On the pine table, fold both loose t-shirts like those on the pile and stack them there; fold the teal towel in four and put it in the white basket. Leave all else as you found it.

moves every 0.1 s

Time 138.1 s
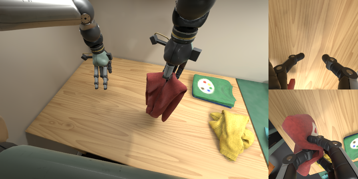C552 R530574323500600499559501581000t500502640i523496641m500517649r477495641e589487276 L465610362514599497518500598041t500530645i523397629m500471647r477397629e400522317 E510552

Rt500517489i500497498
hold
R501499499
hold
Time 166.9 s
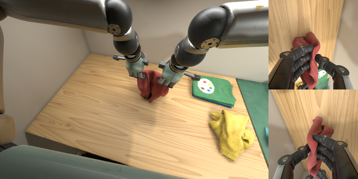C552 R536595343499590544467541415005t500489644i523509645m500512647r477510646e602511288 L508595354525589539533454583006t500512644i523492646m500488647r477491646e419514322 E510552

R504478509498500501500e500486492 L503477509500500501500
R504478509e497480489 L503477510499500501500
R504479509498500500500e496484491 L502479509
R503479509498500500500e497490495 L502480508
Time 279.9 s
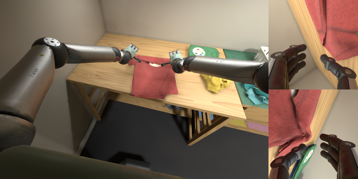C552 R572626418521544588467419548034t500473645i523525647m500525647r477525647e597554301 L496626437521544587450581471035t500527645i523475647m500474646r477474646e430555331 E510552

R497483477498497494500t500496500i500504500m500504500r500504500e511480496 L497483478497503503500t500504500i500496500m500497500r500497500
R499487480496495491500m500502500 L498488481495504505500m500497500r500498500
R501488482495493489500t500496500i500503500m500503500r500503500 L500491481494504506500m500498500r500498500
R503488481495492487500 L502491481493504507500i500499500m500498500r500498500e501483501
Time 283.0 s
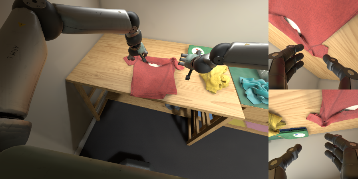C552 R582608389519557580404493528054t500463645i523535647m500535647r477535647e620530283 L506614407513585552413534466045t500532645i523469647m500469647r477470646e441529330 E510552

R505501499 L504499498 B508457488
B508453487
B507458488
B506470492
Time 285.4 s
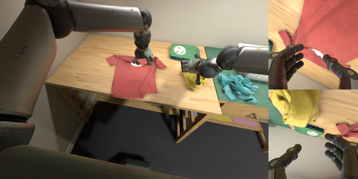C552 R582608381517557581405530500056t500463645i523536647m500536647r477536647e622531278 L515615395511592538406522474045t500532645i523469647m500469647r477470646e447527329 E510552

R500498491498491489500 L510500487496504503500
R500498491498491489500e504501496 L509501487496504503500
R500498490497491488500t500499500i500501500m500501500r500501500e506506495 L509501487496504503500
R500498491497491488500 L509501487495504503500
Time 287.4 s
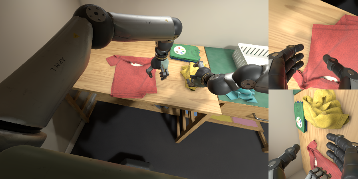C552 R581609363510556582498582443063t500459645i523540647m500540646r477540647e633536263 L534624373503599510400503498045t500532645i523469647m500469647r477470646e473532324 E510552

R496502491499489487500i500501500m500501500r500501500e503502495 L504507493497503501500
R496502491499489487500e502500496 L503508494497503501500
R497502491498489487500t500499500e503504496 L503507494498503501500
R496502491498489487500 L502507495498503501500
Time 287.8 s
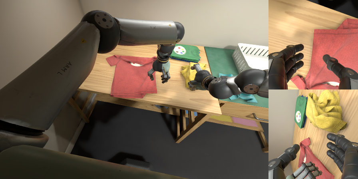C552 R580611359508557582524579443064t500458645i523540647m500540646r477540647e635537261 L536628370501600506400501502045t500532645i523469647m500469647r477470646e477535323 E510552

R496502491499490487500i500501500m500501500r500501500 L501506496498502500500
R496502491499490487500e502504498 L501506496498502500500
R495502491499490487500e503508495 L500507497
R495503491499491488500e502508495 L500507496
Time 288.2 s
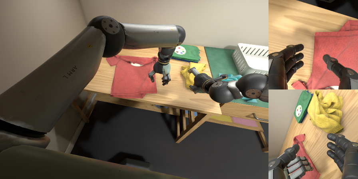C552 R578612356506557582548570447065t500458644i523541647m500541646r477541646e636539259 L537631369501600503400501505045t500532645i523469647m500469647r477470646e480537322 E510552

R495503491500491488500t500499500i500501500m500501500r500501500 L500506497500500500500
R494503491500491488500 L500506497499501500500
R494503491499491488500 L500506497
R494503492499492489500 L499506498
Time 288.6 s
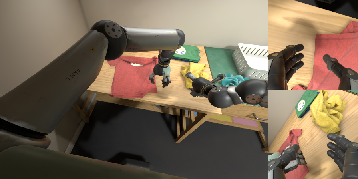C552 R576614352505557582567559454066t500457644i523541647m500541646r477541646e636540258 L538634368501600502400500506045t500532645i523469647m500469647r477470646e481540322 E510552

R493503492500492489500t500499500i500501500m500501500r500501500e502510499 L499506498
R493504492500492489500 L499506497499501500500
R494504492499492490500 L499506497
R494503492499492490500 L499505498
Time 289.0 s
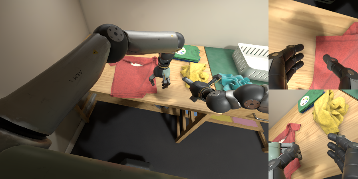C552 R574616349505557582580547463067t500457644i523542647m500542646r477542646e636543258 L538637368500600501400500507045t500532645i523469647m500469647r477470646e482542322 E510552

R493503492500492490500t500499500i500501500 L499505498
R493503492500493490500e501507501 L499506498
R494503492499493490500e500509499 L499506497499501500500
R495503493499493491500 L500505497
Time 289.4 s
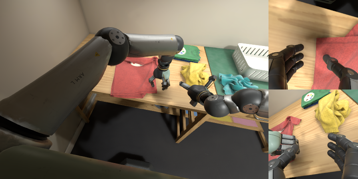C552 R572618346504557582590533472068t500456644i523542647m500542646r477542646e637545257 L538640367500600500400500507045t500532645i523469647m500469647r477470646e483544321 E510552

R495503494500493491500 L500504498
R496501496
R498499498500499498500
hold
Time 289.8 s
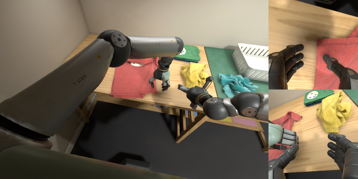C552 R571619344504557582594525478068t500456644i523543647m500542646r477542646e637546257 L539642367500600500400500508045t500532645i523469647m500469647r477470646e483545321 E510552

R499499499
L498500498
L499503498
L499505498
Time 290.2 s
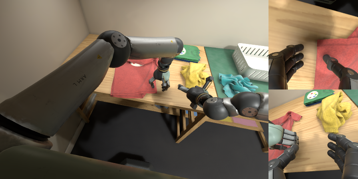C552 R571619344504557582594525478068t500456644i523543647m500542646r477542646e637546257 L539643367500600500400500508045t500532645i523469647m500469647r477470646e483545321 E510552

L499504498
L498503499
L498502499
L499502498t500499500i500502500m500502500r500502500
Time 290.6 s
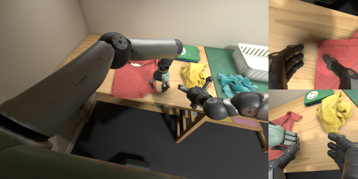C552 R571619345504557582594525478068t500456644i523543647m500542646r477542646e637546258 L539644367500600500400500508045t500532644i523469647m500469647r477470646e484546321 E510552

L498502499t500499500i500501500m500501500r500501500
L496502499t500495500i500503500m500503500r500503500
L495502499500500500500t500491498i500505499m500504499r500504499
L495502499m500504499r500504499
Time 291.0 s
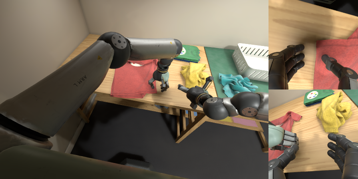C552 R571619345504557582594525478068t500456644i523543647m500542646r477542646e637546258 L538644367500600500400500508037t500527644i523472646m500472646r477473646e483546321 E510552

L496502499t500490498i500507499m500506499r500505499
L496501499t500495500i500505500m500504500
L495501499t500494500i500505500m500505500r500504500
L495501499i500504500r500503500
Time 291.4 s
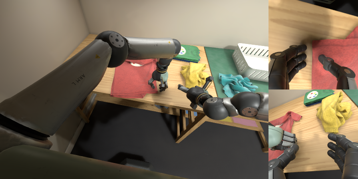C552 R571619345504557582594525478068t500456644i523543647m500542646r477542646e637546258 L537644367500600500400500508027t500521643i523476646m500476646r477477645e482546322 E510552

L495501499t500495499i500505500m500505500r500505500
L496501499t500497500
L496501499t500495499i500505499m500504499r500504499
L495501499t500497500i500503500m500503500r500503500
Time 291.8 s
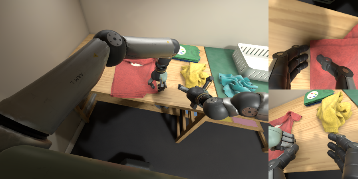C552 R571619345504557582594525478068t500456644i523543647m500542646r477542646e637546258 L535644367500600500400500508017t500516642i523481645m500481645r477482645e480546323 E510552

L495501499t500496500i500504500m500504500r500503500
L496500498t500496499i500504500m500504500r500504500
L495501498t500496499i500504499m500504499r500504499
L495502499t500496499i500504499m500504499r500504499
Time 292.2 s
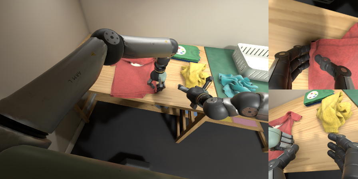C552 R571619345504557582594525478068t500456644i523543647m500542646r477542646e637546257 L534644367500600500400500508009t500512641i523485645m500485645r477486645e478545324 E510552

L495502499t500496500
L496501499i500503500m500503500r500502500
L497501499t500498500r500502500
L498502499t500498500i500503500m500503500r500503500
Lt500498500m500503500
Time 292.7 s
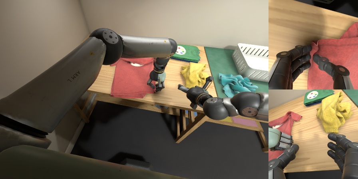C552 R571619345504557582594525478068t500456644i523543647m500542646r477542646e637546258 L533644368500600500400500508003t500508641i523489644m500487645r477489645e478545324 E510552

Li500502500m500503500
Lt500497500i500502500m500504500r500502500
Li500502500r500502500
Lt500497499i500502500
Lt500497499i500502500m500504499r500502500
Lt500497499i500502500m500505499r500502500
L497503498i500502500
Lt500497499r500502500
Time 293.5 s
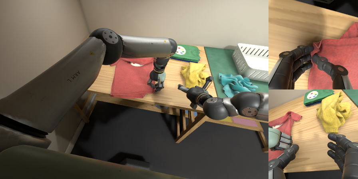C552 R571619345504557582594525478068t500456644i523543647m500542646r477542646e637546258 L533644368500600500400500508000t500506641i523492645m500489645r477492645e477545324 E510552

hold
R498499499 L497501498t500496499i500501500
R494500498 L496494498
R491501497501500499500 L495486499i500501500m500506499
R488501496501499498500 L494479500i500502500r500501500
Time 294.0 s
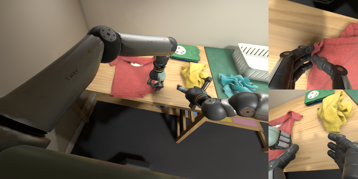C552 R569619344504557582594525478068t500456644i523543647m500542646r477542646e636546259 L533643367500600500400500508000t500506642i523493645m500489646r477493645e476543324 E510552

R487502496501499498500 L494477499499501501500t500496499r500502500
R485503496502500498500 L493476498500501501500m500507498
R484504495502500498500 L492474499502500500500t500495498
R480504495501499497500 L490473499i500502500r500502500
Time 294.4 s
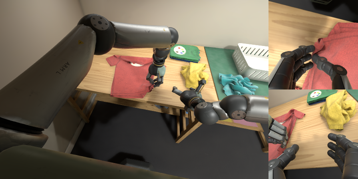C552 R564621343505555583595522479068t500456644i523543647m500542646r477542646e633548266 L530633367499600501400499509000t500506642i523495645m500489646r477495645e472536325 E510552

R477505496501499497500 L489472499502500499500t500494498
R477506496502499497500 L488473498502500499500m500508498
R476506495502499497500e486534517 L487474498503500500500
R475504496502499497500e487550509 L487477499503500500500t500494497i500501499r500501499
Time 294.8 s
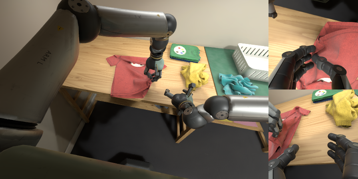C552 R553624341506553585597518482068t500456644i523543647m500542646r477542646e627557275 L526620367500600505400500509000t500506643i523496645m500489647r477496645e464528326 E510552

R476504496501499497500e488548504 L487480499503500499500t500493497m500509497r500502499
R475504497501498497500e485539505 L487482499504500499500
R475503497502498497500e484529508 L486484499504500500500i500501500
R476502497502499497500e485522509 L487486499503500500500e487488497
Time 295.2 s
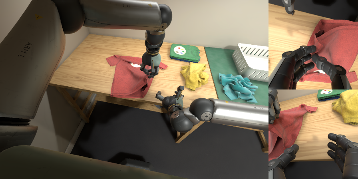C552 R543626340506551586598514484068t500456644i523543647m500542646r477542646e621576277 L520612368501599511400500508000t500505643i523497644m500489647r477498644e456522326 E510552

R480502497502499498500e485514510 L489487499502500499500e489485498
R487501498501499499500e489506509 L493491498e494490497
R495499499 L497497499501500500500m500510497
hold
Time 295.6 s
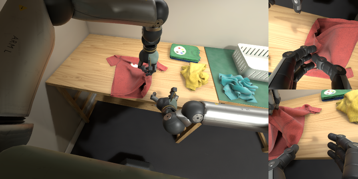C552 R538627340507550586598512485068t500456644i523543647m500542646r477542646e617580279 L518609368502599513400501509000t500505643i523498644m500489647r477498644e452517325 E510552

hold
hold
hold
hold
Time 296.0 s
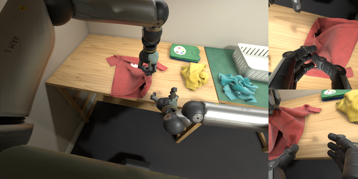C552 R538627339507550586598512485068t500456644i523543647m500542646r477542646e617580279 L517609368502599513400501509000t500505643i523498644m500489648r477498644e452517325 E510552

hold
R499499499
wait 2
R492501500501498499500 L499499499499500499500
R485504502502497498500
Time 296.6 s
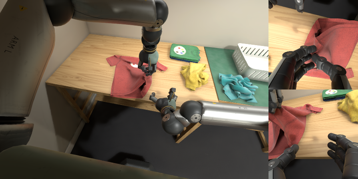C552 R536628340505549587599512487068t500456644i523543647m500542646r477542646e616579281 L517609368503599512400501508000t500505643i523498644m500489648r477498644e452518326 E510552

R482504504503497497500 L498499500499500499500
R481505503503497497500 L499499499498500499500
R481506502502496498500 L499498499498500499500
R480506502502496498500 L500498499498500498500
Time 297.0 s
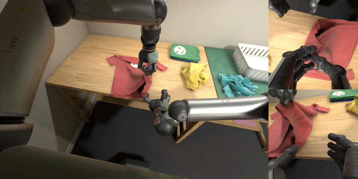C552 R528631341502545589599509493068t500456644i523543647m500542646r477542646e607574291 L517609368504599510400503508000t500505643i523498644m500489648r477498644e452518326 E510552

R480505503503496497500 L499498499498500498500
R480506503503496497500 L499499499498500499500
R482506504503495497500 L499499500498500499500
R485506506503495497500 L499499500497500498500
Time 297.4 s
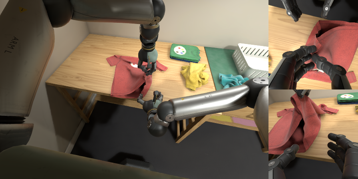C552 R519633344498541591600504500068t500456644i523543647m500542646r477542646e595569299 L517608368506600506400505508000t500505643i523498644m500489648r477498644e451519326 E510552

R488506513504496497500 L499498500494500497500
R492506519505497497500 L499498500491500496500
R496503523505497498500 L499498500491500496500
R500500525504498499500t500501500i500498500m500499500r500499500 L499498500492500496500
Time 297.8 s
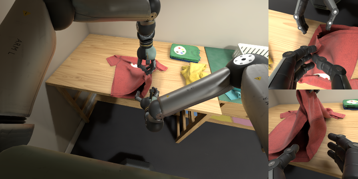C553 R517636353494534594600501506068t500456644i523543647m500542646r477542646e578555308 L518608368511599494401512507000t500505643i523498644m500489648r477498644e451521326 E510552

R502497525503499499500t500504500m500498500r500498500 L500497500492500497500
R503496522502500499500t500502500i500499500 L500497500493499498500
R504493515502501500500t500504500i500496500m500496500r500496500 L501498499494499499500
R503491507i500498500m500498500r500498500 L500499499495500499500e511500498
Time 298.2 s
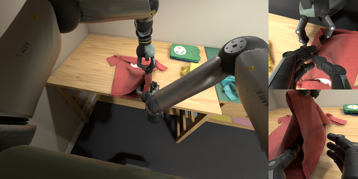C553 R518634361495531595600500506063t500459645i523540647m500539646r477540646e568544310 L518607368514598484401515505000t500505643i523498644m500489648r477498644e454522327 E510552

R504487503502501500500t500507500i500496500m500497500r500497500 L500498499497500499500
R505483500502502500500t500502500i500498500 L500498498498500500500
R505481499502502500500t500505500i500495500m500494500r500494500 L500499498498500501500
R505483499502502500500t500505500i500492500m500492500r500492500 L500499499
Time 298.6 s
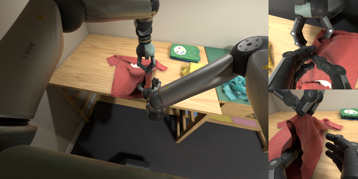C552 R520627362497529596600500504057t500463645i523537647m500537646r477537647e574543309 L518607368514597481401515505000t500505643i523498644m500489648r477498644e457522326 E510552

R503489499i500495500m500495500r500495500 L500499499499500500500
Rt500505500i500495500m500495500r500495500
Rt500504500i500495500m500496500r500496500
Ri500498500m500498500r500498500
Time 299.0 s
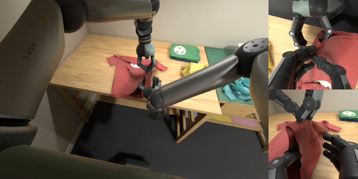C552 R521625362498527596600500502044t500468645i523530647m500530646r477530647e577544308 L518607368514597480401515505000t500505643i523498644m500489648r477498644e458522326 E510552

Rt500501500i500499500r500499500
Rt500501500i500499500m500499500r500499500
Rt500506499i500496499m500497499r500497499
Rt500501500i500499500m500499500r500499500
Rt500502500i500499500m500499500r500499500
Rt500499500
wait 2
R498498498t500501500i500498500m500499500r500499500
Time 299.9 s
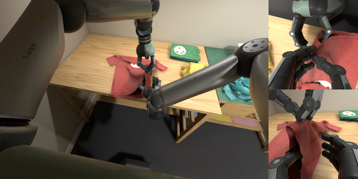C552 R521625362498527596600500502040t500471644i523528647m500528646r477528646e577544308 L518607368514597480401515505000t500505643i523498644m500489648r477498644e458522326 E510552

R497498498t500501500i500499500m500500501
R496498498t500505500i500498500m500498500r500498500
R496497498t500502500i500498500m500498500r500498500
R497497498t500504500i500495500m500495500r500496500
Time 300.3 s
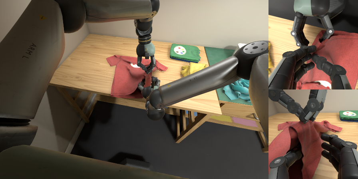C552 R519624362498527596600500502036t500473644i523526646m500527647r477526646e578546308 L518607368514597480401515505000t500505643i523498644m500489648r477498644e458522326 E510552

R497498498t500504500i500495500m500495500r500496500
R496498499i500495500m500495500r500496500
R496497499t500504500i500495500m500495500r500496500
R497497498t500504500i500495500m500495500r500496500
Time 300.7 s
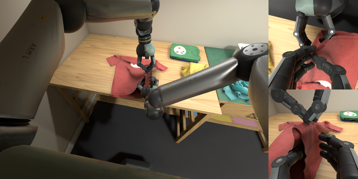C552 R518624362498527596600500502027t500477644i523521646m500521647r477522646e579548308 L518607368514597480401515505000t500505643i523498644m500489648r477498644e458522326 E510552

R497498498i500495500m500495500r500496500
R498498498t500504500m500496500r500496500
Rr500496500
Rr500499500
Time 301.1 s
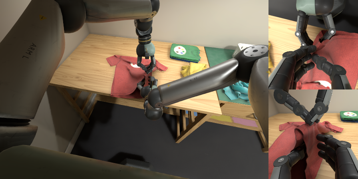C552 R518623362498527596600500502019t500480644i523516646m500517647r477518646e579549308 L518607368514597480401515505000t500505643i523498644m500489648r477498644e458522326 E510552

Rt500500501i500499500m500499500
Rt500503501i500497500m500497500r500497500
Rt500501500i500499500m500499500r500499500
Rt500506498i500497499m500497499r500497499
Rt500502500i500499500m500499500r500498500
Rt500502500r500499500
Rt500505498i500498499m500497499r500498499
Rt500500501i500500501m500499500r500499500
Rt500502500i500499500m500499500
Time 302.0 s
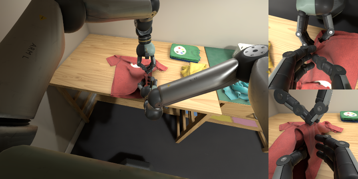C552 R518623362498527596600500502008t500487644i523513647m500512646r477514646e579548308 L518607368514597480401515505000t500505643i523498644m500489648r477498644e458522326 E510552

Rt500498501i500500501r500501501
Rt500501501i500498500m500498501r500498501
Rt500502500m500499500r500499500
Rt500507498i500496499m500497499r500497499
Rt500501500i500499500m500499500r500498500
Rt500502499i500498500m500498500r500498500
Rt500505498i500497499m500496499r500497499
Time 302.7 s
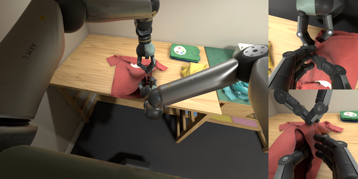C552 R518623362498527596600500502003t500490644i523510646m500510646r477511646e579548308 L518607368514597480401515505000t500505643i523498644m500489648r477498644e458522326 E510552

Rt500509496i500495498m500494498r500495498
Rt500509496i500495498r500495498
Rm500495498
Rt500507497
